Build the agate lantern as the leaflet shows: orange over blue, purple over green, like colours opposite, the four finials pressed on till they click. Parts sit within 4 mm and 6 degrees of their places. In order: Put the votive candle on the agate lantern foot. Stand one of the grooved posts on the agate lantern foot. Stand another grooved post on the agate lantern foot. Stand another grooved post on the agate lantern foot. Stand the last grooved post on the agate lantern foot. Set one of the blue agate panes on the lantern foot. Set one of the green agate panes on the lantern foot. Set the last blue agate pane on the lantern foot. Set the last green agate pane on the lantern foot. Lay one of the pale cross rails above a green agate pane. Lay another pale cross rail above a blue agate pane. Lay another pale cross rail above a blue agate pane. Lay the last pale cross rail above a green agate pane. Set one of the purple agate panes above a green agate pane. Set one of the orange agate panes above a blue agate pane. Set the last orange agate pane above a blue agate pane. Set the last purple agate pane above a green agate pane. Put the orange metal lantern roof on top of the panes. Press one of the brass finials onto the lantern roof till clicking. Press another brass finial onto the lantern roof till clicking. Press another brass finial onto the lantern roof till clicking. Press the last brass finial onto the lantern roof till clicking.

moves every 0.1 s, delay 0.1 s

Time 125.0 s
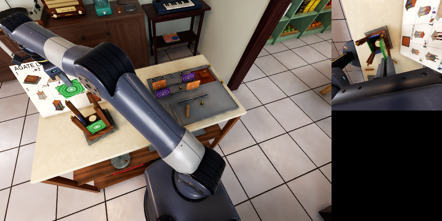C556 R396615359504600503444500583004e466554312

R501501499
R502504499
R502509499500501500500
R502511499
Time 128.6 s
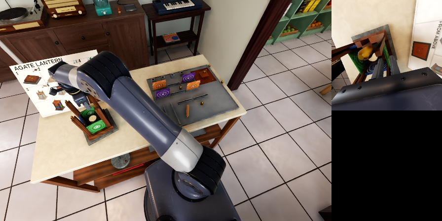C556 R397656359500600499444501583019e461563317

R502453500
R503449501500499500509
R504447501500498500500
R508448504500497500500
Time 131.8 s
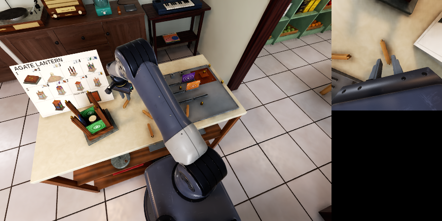C556 R436680390500600500406500533028e477566337

R501518500500500499500
R501515500
R501509499500500500500
R501504499
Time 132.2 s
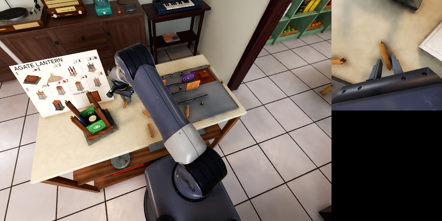C556 R437686390501600500406501533028e475571339

R501502499
R501501500
hold
R501499500500500500472
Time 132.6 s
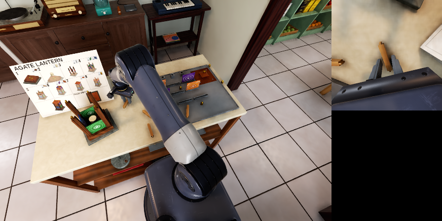C556 R437688390501600500406501533028e475572340

hold
hold
hold
hold
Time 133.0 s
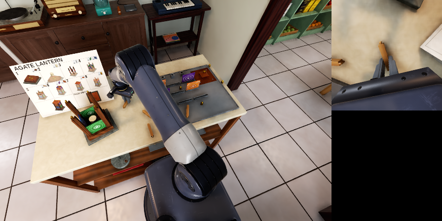C556 R437688390501600500406501533013e475572340

hold
R501496499
R501489499
R501486499
R501487499
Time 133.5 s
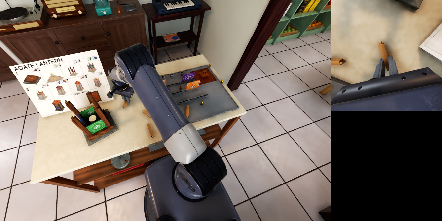C556 R437686390501600500406501533012e475571339

R501491500
R501495500
hold
hold
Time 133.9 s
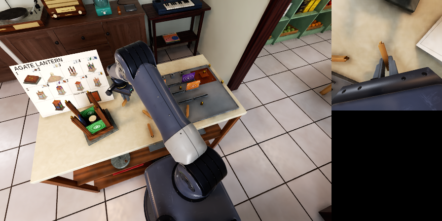C556 R437682390501600500406501533012e476569338

R501490499
R501480499
R501467498
R500457498500501500500
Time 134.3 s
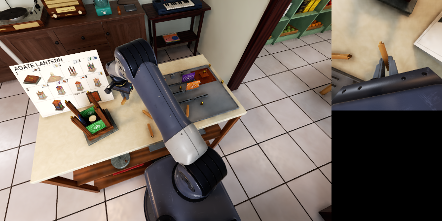C556 R437677390501600500406501533012e477566337

R499450498
R497448497500501500500
R496448495500502500500
R494447494500504500500
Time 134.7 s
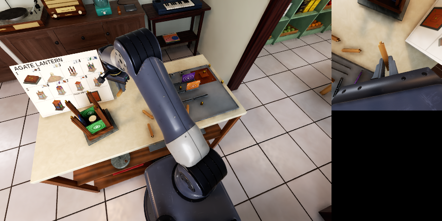C556 R435656389501600501406500535012e480556331

R492448492500505500500
R488449489500506500500
R483453485500507500500
R478458482500510500500
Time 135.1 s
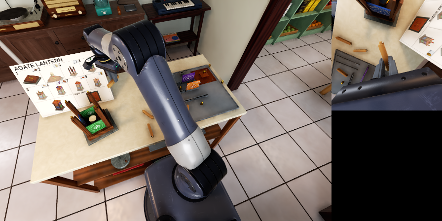C556 R430633385501600501409500543012e483549324

R472469477500513500500
R466479473501516500500
R462489470501517499500
R461497469501518499500
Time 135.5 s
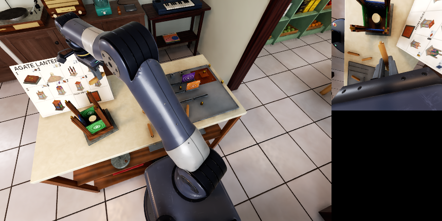C556 R417621375502600502420500560012e479547318

R462502469501518500500
R464505471500516500500
R470511476500514500500
R480517483500510500500
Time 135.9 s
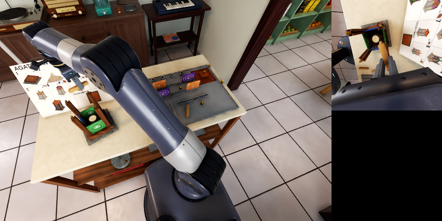C556 R401623362504600502438500578012e469552314

R490515490500505500500
R497510496
R501506499
hold
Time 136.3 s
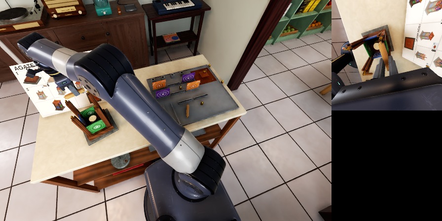C556 R396629359504600502443500582012e465555313

hold
hold
hold
R501499500
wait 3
R502501500500501500500
R502504501
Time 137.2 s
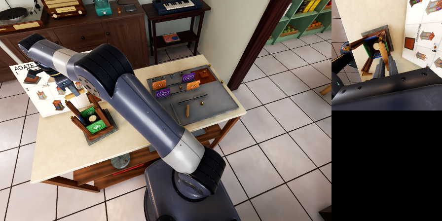C556 R396630359504600502443500582012e465555313

R502508501500501500500
R502511500
R501509500
R501505500501500501500
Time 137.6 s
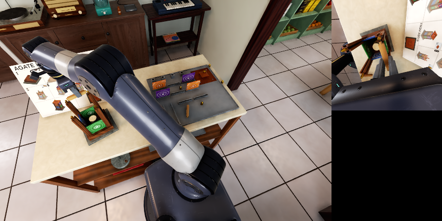C556 R397633359504600502444501583012e464556314

R500502499
R500501498
R500501499
R501502499
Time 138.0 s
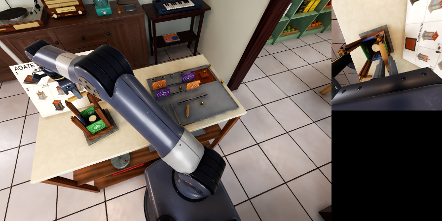C556 R396635359504600503444500583012e464556313

R502507500499500501500
R502513500498500502500
R502520500498500503500
R502525499
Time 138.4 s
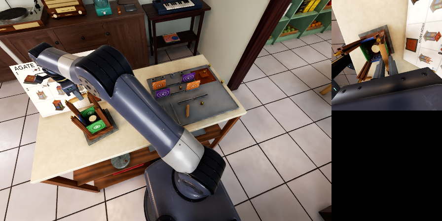C556 R396639359502600502444500583012e464557314

R501529500
R501532500
R501528500
R501521499
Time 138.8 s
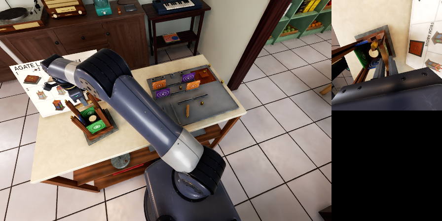C556 R397652359501600500444500583012e462561316

R501514499
R501509500
R501503500
hold
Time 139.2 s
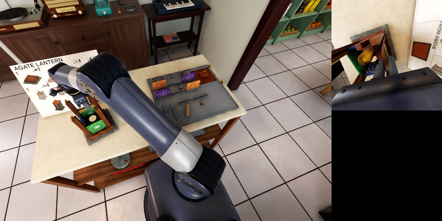C556 R397659359501600501444500583012e460564317

hold
R501500499500500500515
hold
hold
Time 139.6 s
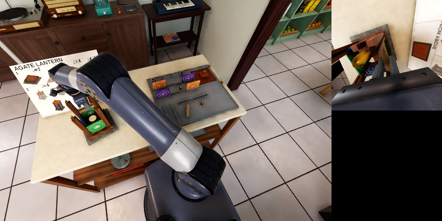C556 R396659359501600500444500583021e460564317

hold
R502496500
R502490500
R501483500
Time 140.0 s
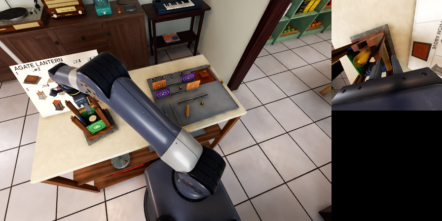C556 R397658359501600500444500583027e460563317

R501476499
R501467499
R502458499
R503451499500501500500
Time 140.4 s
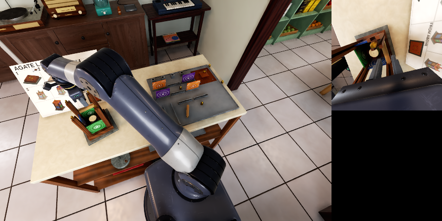C556 R397647359501600501444500583027e463560316

R504447500500502500500
R507447500500503500500
R510447500500504500500
R515451500500506500500
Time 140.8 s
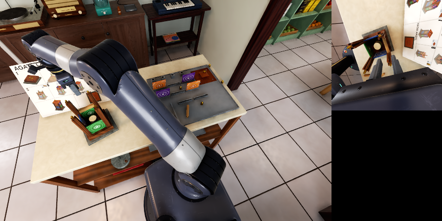C556 R398624359501600501447500585027e467553313

R520457501500509500500
R527471501499513500500
R533490501499515500500
R537509502500517500500
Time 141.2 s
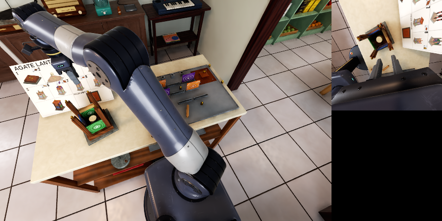C556 R408609360500600500461500592027e475545311

R538524502500518500500
R537533502500517500500
R537537502500517500500
R538538502500517500500
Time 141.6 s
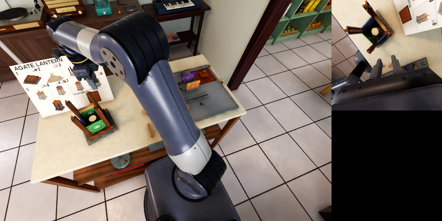C556 R423621361500600500486500599027e484538309

R537539502500517500500
R536539502501517500500
R536538502501517500500
R537538501500517500500
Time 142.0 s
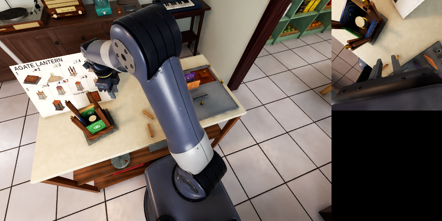C556 R439638362500600501512499599027e490536310

R537539502500517500500
R536539502500517500500
R536539502500517500500
R536539502500517500500
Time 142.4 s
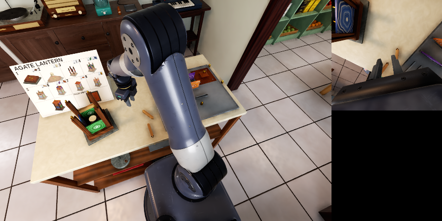C556 R454655363500600500537500593027e492537314

R535539502501516500500
R532536501501515500500
R526531501500512500500
R518524501500508500500
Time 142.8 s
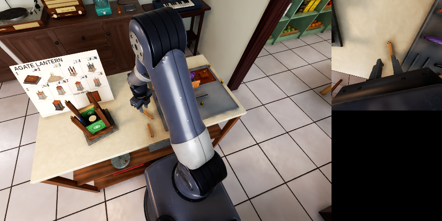C556 R468671364500600500558500582027e493542323

R511516500500505500500
R506508500
hold
hold
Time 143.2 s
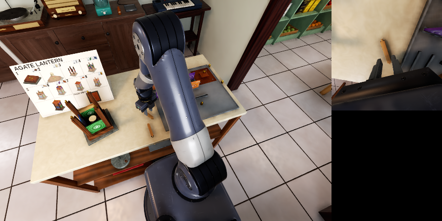C556 R472678364500600500563500578027e493545328

hold
hold
R500500500
hold
hold
R500499499
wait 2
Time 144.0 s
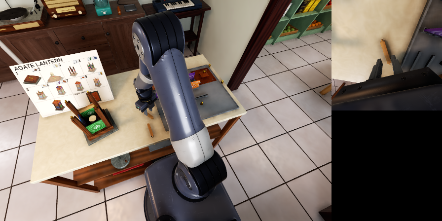C556 R472678364500600500563500578027e493546328

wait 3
R501505500
R501511500
R501516500
R501518500
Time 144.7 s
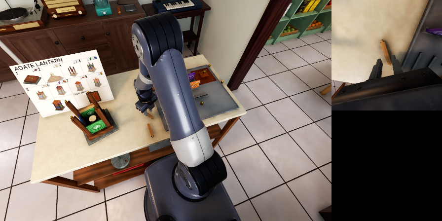C556 R472680365500600500563500578027e492547329

R501515500
R501510500
R501505500
R501503499
